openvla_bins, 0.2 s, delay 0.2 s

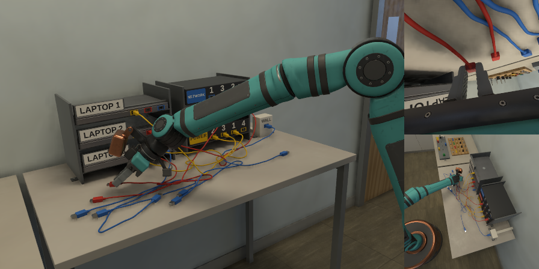R -255 140 1044, -72 67 18, 4 29 -96, 16. Camera 471, -5 -95 -30

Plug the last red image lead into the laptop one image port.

128 128 128 128 128 128 0
